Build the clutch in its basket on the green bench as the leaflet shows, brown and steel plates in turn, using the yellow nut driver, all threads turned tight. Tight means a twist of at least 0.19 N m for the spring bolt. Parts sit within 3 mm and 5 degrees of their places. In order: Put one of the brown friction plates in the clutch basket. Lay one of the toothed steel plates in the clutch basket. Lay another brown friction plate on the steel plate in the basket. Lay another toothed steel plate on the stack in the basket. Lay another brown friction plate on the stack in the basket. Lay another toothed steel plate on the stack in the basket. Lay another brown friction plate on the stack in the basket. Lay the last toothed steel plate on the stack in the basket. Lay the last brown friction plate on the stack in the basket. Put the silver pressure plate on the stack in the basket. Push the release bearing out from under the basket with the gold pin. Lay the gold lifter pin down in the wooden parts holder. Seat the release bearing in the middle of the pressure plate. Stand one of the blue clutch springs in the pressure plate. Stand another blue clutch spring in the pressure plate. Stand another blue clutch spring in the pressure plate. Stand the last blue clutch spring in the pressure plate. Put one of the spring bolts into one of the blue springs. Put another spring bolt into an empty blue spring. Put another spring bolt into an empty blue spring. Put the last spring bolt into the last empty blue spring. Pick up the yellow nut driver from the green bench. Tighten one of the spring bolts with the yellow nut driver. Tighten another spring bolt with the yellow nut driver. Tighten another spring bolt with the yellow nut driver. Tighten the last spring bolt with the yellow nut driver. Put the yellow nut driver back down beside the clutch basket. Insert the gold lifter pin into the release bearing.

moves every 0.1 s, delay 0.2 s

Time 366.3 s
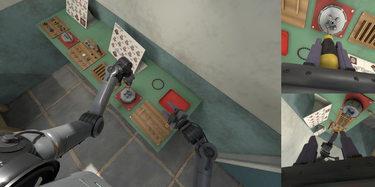C567 R536677305462554575455561434051e546650180 L477700355500600499409500542031e443644273 E531567

L493499500500446500500
L492499500500446500500
L492499500500446500500
L492499500500445500500
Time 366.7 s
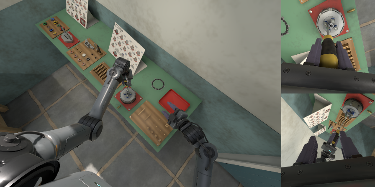C567 R536677305462554575455561434051e546650180 L474700355500600500408500461031e442645271 E531567

L492499500500445501500
L492500499500446501500
L492500499500446500500
L492500499500446500500
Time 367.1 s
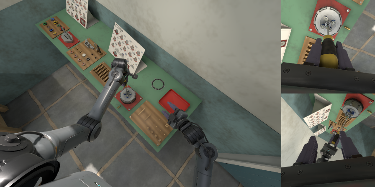C567 R536677305462554575455561434051e546650180 L470699355500600500467500406031e440646270 E531567

L493499500500445500500
L494499500500445500500
L495499500500446500500
L496499501500446501500
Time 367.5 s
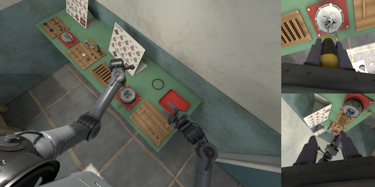C567 R536677305462554575455561434051e546650180 L467699355501600500548500413031e440645272 E531567

L497499501500446501500e500497508
L498500500500452500500
L498501499500461500500
L500502500500478500500
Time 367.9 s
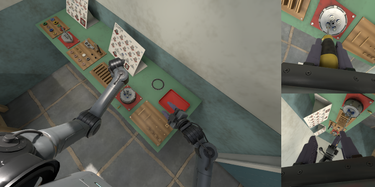C567 R536677305462554575455561434051e546650180 L465699355500600501596500473031e440644275 E531567

L500503501500493500500
L500502500500499500500
hold
hold
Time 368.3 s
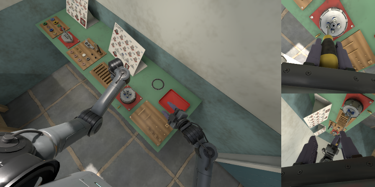C567 R536677305462554575455561434051e546650180 L465700355500600501600500493031e442643276 E531567

hold
L500500500
L500501500
L500503500
L500504500
L500504500
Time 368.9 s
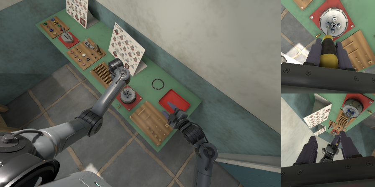C567 R536677305462554575455561434051e546650180 L465701355500600501600500493031e443643276 E531567

hold
L500501500
hold
hold
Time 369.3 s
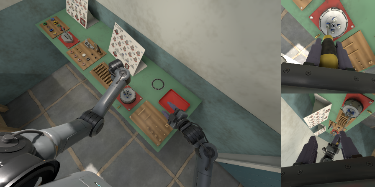C567 R536677305462554575455561434051e546650180 L465702355500600501600500493031e444643275 E531567

hold
L499499500499511501500
L499499500499525501500
L499500500500540500500
L499500500500550500500
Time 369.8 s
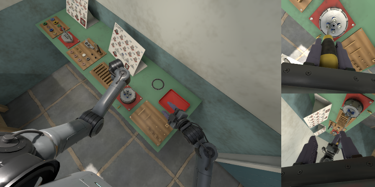C567 R536677305462554575455561434051e546650180 L465702355500600500597500475031e443644275 E531567

L499500500500555500500
L499500500500556501500
L499500500500556501500
L499500501500555501500
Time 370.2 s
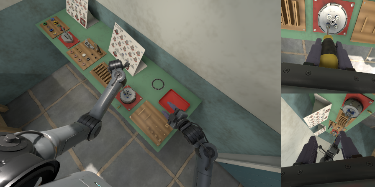C567 R536677305462554575455561434051e546650180 L465702355500600501548500413031e440645271 E531567

L499500501499555500500
L499500501499555500500
L500500500500555500500
L500500500500556501500
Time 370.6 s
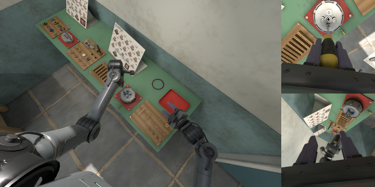C567 R536677305462554575455561434051e546650180 L465702355501600500467500406031e439646269 E531567

L500500500500556501500
L500500501500555501500
L500500500500556501500
L499500501499556500500
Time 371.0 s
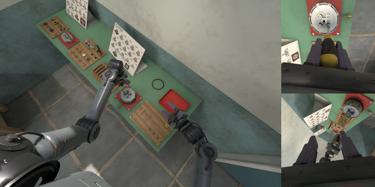C567 R536677305462554575455561434051e546650180 L465702355500600500407500463031e439646269 E531567

L500500500500556501500
L500500500500555501500
L500500500500555501500
L500500500500555501500e499496512
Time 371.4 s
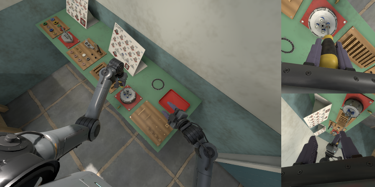C567 R536677305462554575455561434051e546650180 L465702356500600500411500546031e439645271 E531567

L500500500500556501500
L500500500500556501500
L500500500500556501500
L499500500500555500500
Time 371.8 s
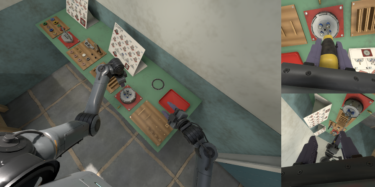C567 R536677305462554575455561434051e546650180 L466702355499600499476500597031e439643276 E531567

L499500499500555500500e495496510
L500500499500556501500e496499503
L500500499500556501500e498501499
L499500500500555500500e499501499
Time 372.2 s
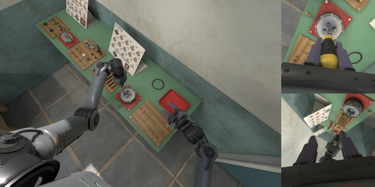C567 R536677305462554575455561434051e546650180 L466703355499600500558500582031e438642280 E531567

L499500500500555500500e499501500
L499500500500553500500e499501499
L499500500500542500500
L499500500500528500500e498501500
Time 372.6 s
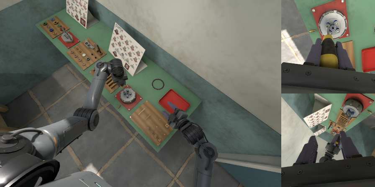C567 R536677305462554575455561434051e546650180 L465703355500600500599500513031e438642280 E531567

L500500500500514501500
hold
hold
L499500500500500500500
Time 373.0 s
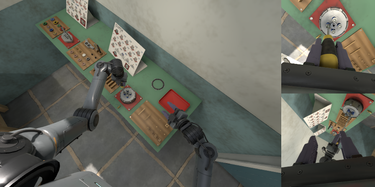C567 R536677305462554575455561434051e546650180 L465703355499600500599501487031e438642280 E531567

hold
hold
L500499500500498501500
L500497500500496501500
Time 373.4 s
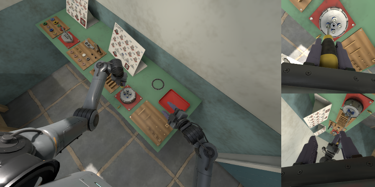C567 R536677305462554575455561434051e546650180 L465703355500600500599500487031e438642280 E531567

L500495500500491501500
L499495501500484501500
L499496501500471500500
L500497501500459500500
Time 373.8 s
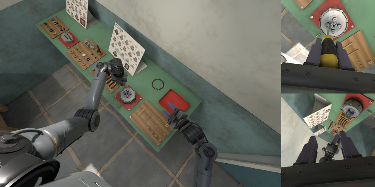C567 R536677305462554575455561434051e546650180 L465701355499600500600501501031e440642279 E531567

L501499500501451500500
L501499500501446501500
L500499500500444500500
L500499501500444500500
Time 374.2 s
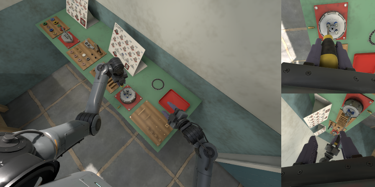C567 R536677305462554575455561434051e546650180 L465701355499600500574501567031e440644274 E531567

L500500501501445500500
L500500500501445500500
L499499500500444500500
L500499501500444500500
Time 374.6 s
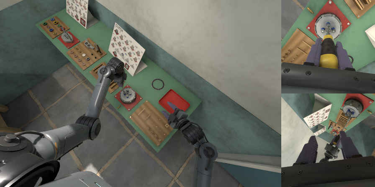C567 R536677305462554575455561434051e546650180 L465701355500600500499500600031e440646270 E531567

L500499501500444500500
L499499500500444500500
L499499500501445500500
L500499500501445501500
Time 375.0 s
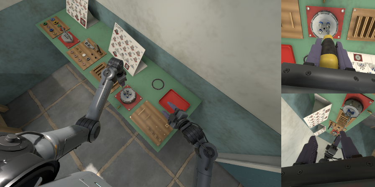C567 R536677305462554575455561434051e546650180 L465700355500600499423501564031e439646269 E531567

L500500500500445500500
L500500500500445500500
L500499500500444500500
L500499500500444500500
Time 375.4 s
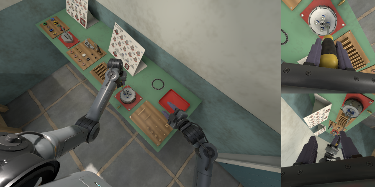C567 R536677305462554575455561434051e546650180 L465700355500600500401500485031e439646269 E531567

L500499500500444500500
L500499499500444500500
L500499500500445500500
L500500500500445500500
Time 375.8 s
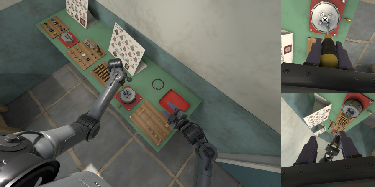C567 R536677305462554575455561434051e546650180 L465700355500600500447501415031e439645272 E531567

L500499500500444500500
L500499499500444500500
L501499500500445500500e505495510
L501500500500444501500e502498506
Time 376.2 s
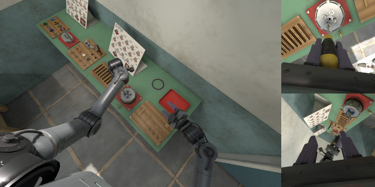C567 R536677305462554575455561434051e546650180 L465700355500600501529501404031e441643276 E531567

L500500500500444501500e500499503
L500499500500445500500e500500501
L500500501500450499500e501500501
L500501500500458500500e502500501
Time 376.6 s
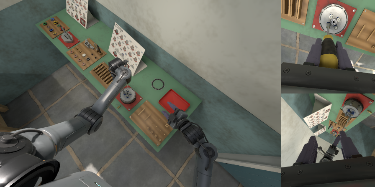C567 R536677305462554575455561434051e546650180 L465700355499600500591501458031e442642278 E531567

L500502500500476500500
L500503500500492500500
hold
hold
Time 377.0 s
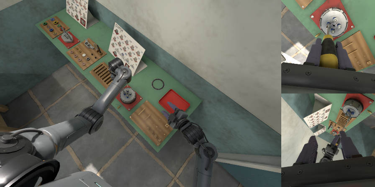C567 R536677305462554575455561434051e546650180 L465701355499600500600501497031e443642278 E531567

hold
L501502501
L501504500
L501504499
L500505499
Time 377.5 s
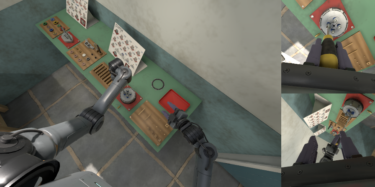C567 R536677305462554575455561434051e546650180 L465701355499600500600501497031e444642278 E531567

L499504499
hold
hold
hold
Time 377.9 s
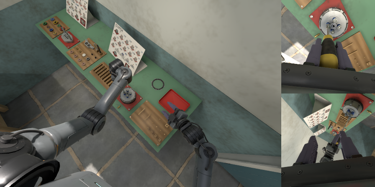C567 R536677305462554575455561434051e546650180 L465703355500600500600500497031e445642277 E531567

L500500500500512501500
L500500500500525501500
L499500500500539501500
L498500501500551500500
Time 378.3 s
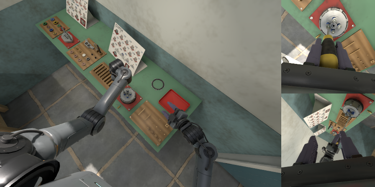C567 R536677305462554575455561434051e546650180 L466703355499600500598501478031e444643276 E531567

L498500501500556500500
L499500501500556501500
L500500501501556501500
L499500501501556501500
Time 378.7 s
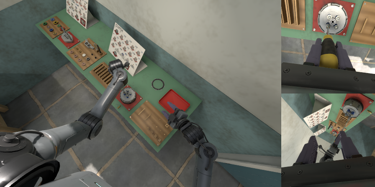C567 R536677305462554575455561434051e546650180 L465703355500600500552500415031e441645272 E531567

L499500501501556500500
L499500502501556500500
L500500502501556500500
L501500502501556500500
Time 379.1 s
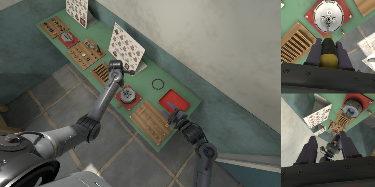C567 R536677305462554575455561434051e546650180 L465703355500600500469500405031e439646269 E531567

L501500501500556500500
L501500501500556500500
L501500501501555500500
L501500500501556500500
